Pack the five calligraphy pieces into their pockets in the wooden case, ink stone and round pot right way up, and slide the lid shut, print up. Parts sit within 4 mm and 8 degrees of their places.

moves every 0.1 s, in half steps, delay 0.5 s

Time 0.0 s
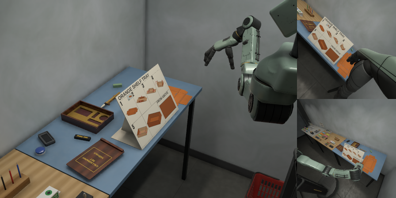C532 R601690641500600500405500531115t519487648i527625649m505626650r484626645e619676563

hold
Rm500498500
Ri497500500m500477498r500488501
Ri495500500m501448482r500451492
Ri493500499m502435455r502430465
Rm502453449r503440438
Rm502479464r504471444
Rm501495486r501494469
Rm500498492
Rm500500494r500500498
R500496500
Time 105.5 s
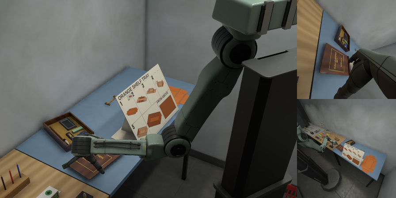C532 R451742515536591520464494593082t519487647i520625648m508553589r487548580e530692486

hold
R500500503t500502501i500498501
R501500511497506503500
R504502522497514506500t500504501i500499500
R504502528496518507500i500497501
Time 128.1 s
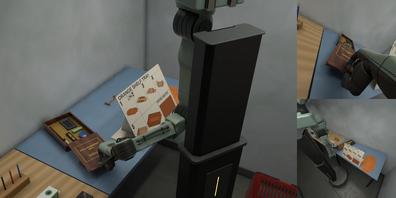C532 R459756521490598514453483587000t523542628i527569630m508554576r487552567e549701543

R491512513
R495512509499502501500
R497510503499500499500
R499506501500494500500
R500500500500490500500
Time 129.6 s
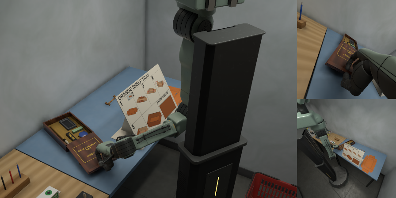C532 R456761524489599511447485583000t524542628i527568630m508554576r487552567e552700545

R506498511497492503500
R508500512499492501500
R506500511499494501500
R503502511501494501500
R500500508501496501500
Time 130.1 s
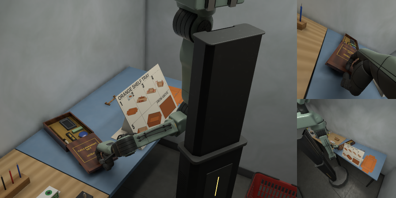C532 R456761525486599506447488584000t524542628i527568630m508554576r487552567e555700546

R500500506
R499500504499498501500
Rt503516492
R500498503
hold
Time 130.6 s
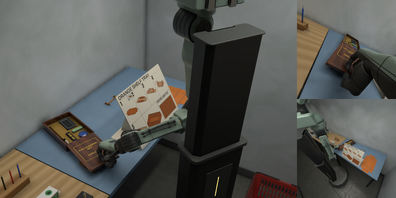C532 R458761527485599503441488580000t524542628i527568630m508554576r487552567e560699549

hold
hold
R504500501501500499500
R507498501500502497500
R503498497
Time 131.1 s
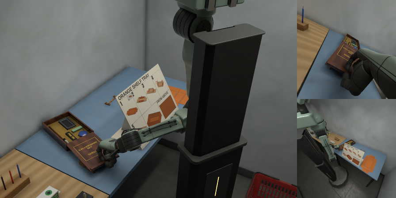C532 R458761528485599502441489580000t524542628i527568630m508554576r487552567e561699549

R497498495500500500500
R493500493
R491500495
hold
R497498497
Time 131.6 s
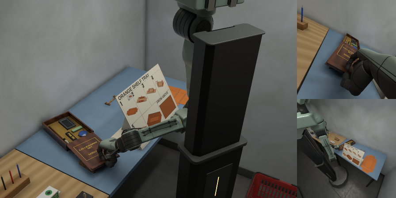C532 R459760528486599502442490581000t524541628i527568630m508554576r487552567e561699549

hold
hold
hold
R502500504501496499500
R505500510503494497500
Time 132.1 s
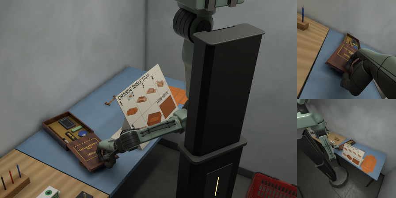C532 R457761527486599502442490581000t525541628i527568630m508554576r487552567e560699548

R506498511503492500500
R508498512501492501500
R506500514500494500500
R505500512500494500500
R502500507
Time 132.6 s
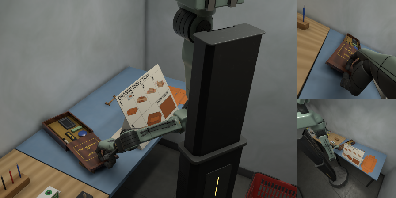C532 R458761528488599502440490579000t525541628i527568630m508554576r487552567e560699549

R499500504
R496500504
R496500504
hold
hold
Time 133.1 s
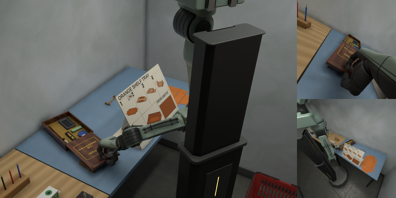C532 R459761531487599502435490576000t525541628i527568630m508554576r487552567e565698550

hold
R486500512t503513493i500489493
R473500524t502510495i499492495
R465498533501502501500t502508496i499494496
R460498539t501507497i499495497
R454500548t501505498i500496498
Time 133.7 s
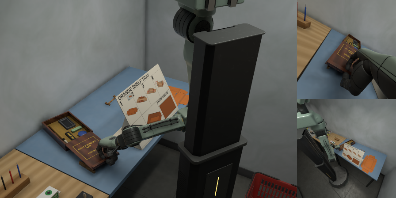C532 R458761532488599502435490576000t525541628i527568630m508554576r487552567e565698549

R451500555i500497498
R448498558t500504498i500497499
R448500558500502500500t500503499i500498499
R449498557t500501500i500499500
R449498554t501500500i501500500
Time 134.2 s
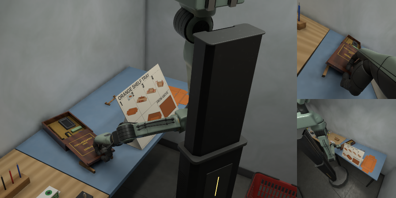C532 R450761540488599502436490576001t524541628i525569630m508554576r487552567e561699544

R455500551t501499500i500501500
R459498546
R458498543t500499500i499501500
R457498542t500497500i500503500
R464498537t499494500i499506500m500499504r500499503
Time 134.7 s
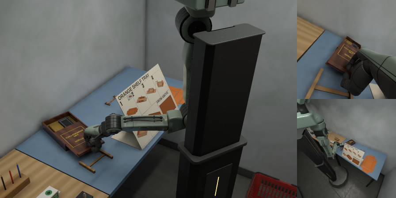C532 R436761555488599502436491577002t524541629i524569630m508554576r487552567e550701539

R470498530t498494500m500499507r500499506
R479500524i499504500m500501508r500499506
R483498519m500500507r500499507
R488498513t499500499m500500506r500499506
R491500510t499501499m500499505r500498505
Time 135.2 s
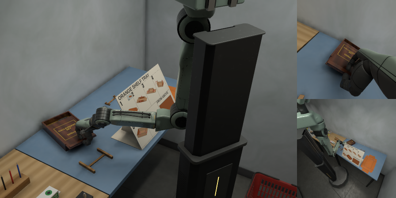C532 R424761568488599502436491577006t524538629i524572630m508554576r487552567e538701540

R493500507r500499503
Rt499502499
Rt500502500m500500501
Rt500502500
Rt500502500
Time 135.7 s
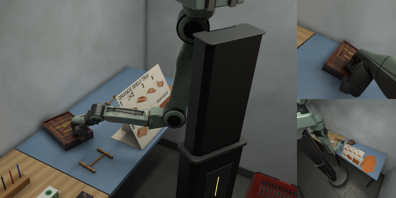C532 R419760573488599502436490577013t522532629i523577630m508553587r487549577e533700541

hold
R500498500t500503499
R501484499
R504466496t501501499i500502500
R508458491
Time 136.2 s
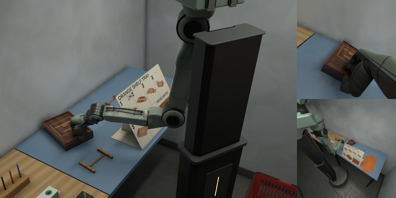C532 R418760574487599502436490577012t522533629i523577630m508552589r487549579e533700541

R512460487t501498500i500502500
R513466485t500496500i500503500
R513472485t500497500i500502500
R513474485t499495500i499504500
R513474485t499498501i499502500
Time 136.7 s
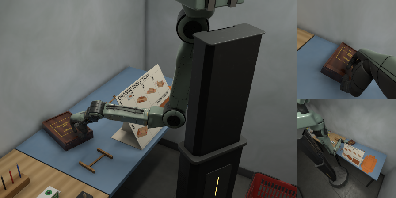C532 R419755573487599502437490577011t522535628i523578630m508552589r487549579e534700541

R515474486t500495501i499505500
R513476485t500498500i500502500
R515476484t500495500i499504500
R513474485t500498500i500501500
R513474485t500496500i500504500
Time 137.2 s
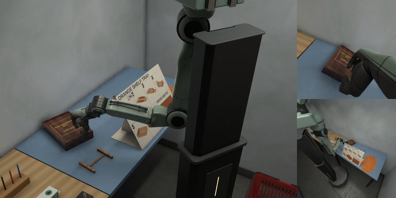C532 R423746569487599503437490577019t522530628i523583630m508552589r487549579e538701540

R513476485t500499500i500502500
R513476485t499496503i499505503
R512476487t500498501i500501500
R509480490t498495505i499504504
R507488493t498494508i498505508
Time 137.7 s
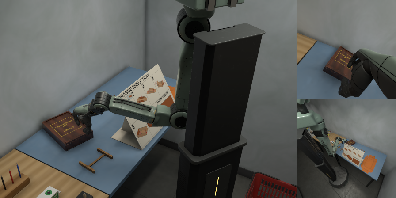C532 R427739564487599503437490577025t522525629i522587630m508552589r487549579e541701539

R504494496t496495508
Rt499498504
R500498500
Rt501500500
hold
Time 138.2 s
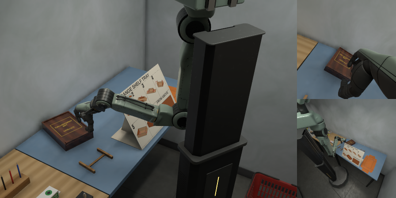C532 R430733561487599502437490577034t520519634i521593636m508552589r487549579e543701539

R500500500
R497502500
R482506502501500496500
R463510505503500494500
R440516510505498491500
R419522513506498487500
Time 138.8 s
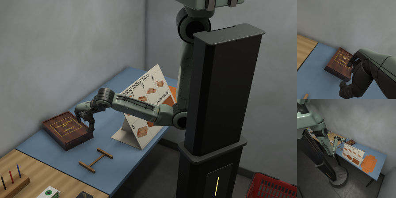C532 R430733561487599502437490577038t519517638i520596640m508552589r487549579e543701539

R406526515506498487500
R403528515506498487500
R409526515506500487500
R416524513506500487500
R426530514505498491500
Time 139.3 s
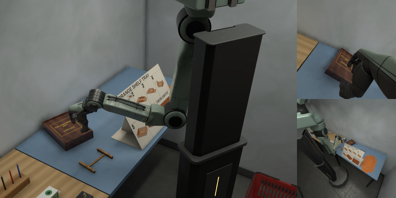C532 R420736563493600505435492576038t519517638i520596640m508552590r487549579e534700539

R438536515504498496500
R456536517
R471532514
R482526511
R489518506
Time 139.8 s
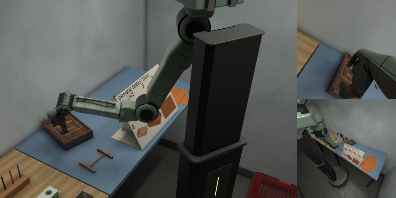C532 R394745568507599511434497575038t519517638i520596640m508552590r487549579e499690540

R493510505
R497506503500500500500
hold
hold
hold
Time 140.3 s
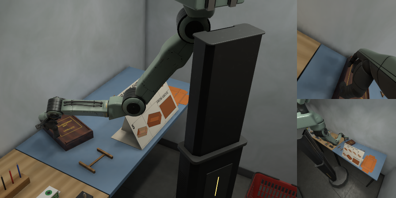C532 R386752571508599512434497575038t519517638i520596640m508552590r487549579e490685541

R500516500
R501534501
R504544504
R509540508
R521524516503496497500
R532508524507492495500
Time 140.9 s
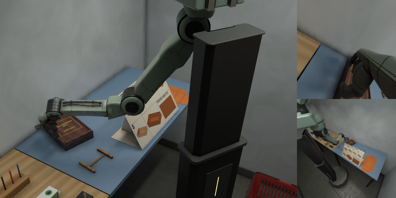C532 R385753571508599512434497575038t519517638i520596640m508552590r487549579e489684541

R541502529508492494500
R547502534509490490500
R547502534511488488500
R544502534511488491500
R541502535511490491500
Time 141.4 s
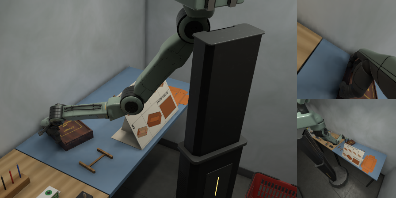C532 R388762573509599513433497574038t520517639i520596640m508552590r487549579e489685542

R541500535512490489500
R541500535512488489500
R540500536512488492500
R539500538512490492500i499501500
R536500535511490491500
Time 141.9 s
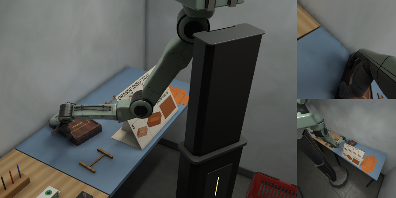C532 R401763583516596524425496566038t520517638i520595640m508552590r487549579e502691544

R530500532510492492500t499500501
R525502526510492495500
R518500519508494497500
R514500515t499500500
R506500508501498499500
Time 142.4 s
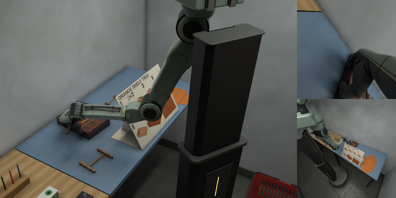C532 R411762593521591536418496557038t520517638i520596640m508552590r487549579e511695545

R503500503
hold
Ri500499500
hold
Rt499500499
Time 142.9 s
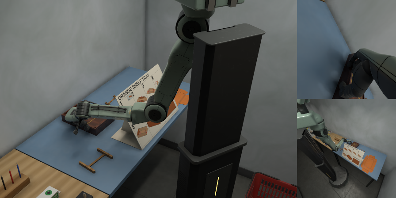C532 R417762599522587543415496552038t520517639i520596640m508552590r487549579e515696545

R499500499
R494494489t499499499
R489482477t500499500
R491464468497504503500
R498448460493508505500
R506436457490510505500t501500500
R511430461489510506500
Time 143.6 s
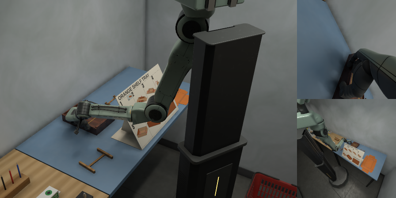C532 R417762598522587543414496551038t519517638i520595640m508552590r487549579e515696545

R511440467490508505500
R510452474492506503500
R506464478495506503500
R503472484496506502500
R504480490
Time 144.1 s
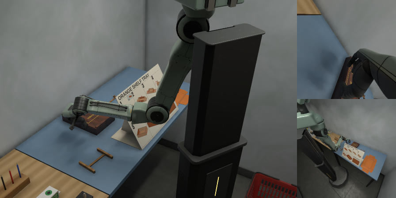C532 R416749589521590537417496556038t520516638i520595640m508552590r487549579e516697543

R503486494497502500500
R501494496
hold
R500500500
hold
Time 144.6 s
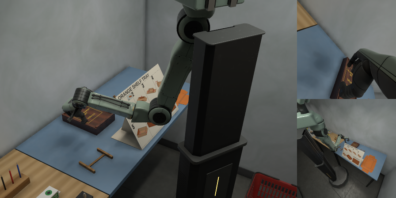C532 R418738582519593531421496561038t520516638i520595640m508552590r487549579e518697541

hold
hold
hold
hold
hold
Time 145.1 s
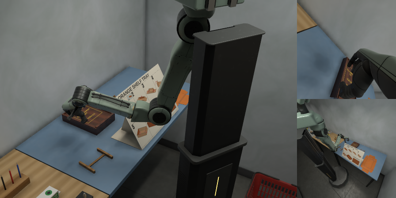C532 R418737581519593530421497562038t520516638i520595640m508552590r487549579e518697541

hold
hold
hold
hold
hold
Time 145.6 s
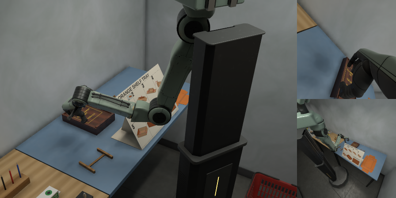C532 R418737581519593530421497562038t520516638i520595640m508552590r487549579e518697541

done
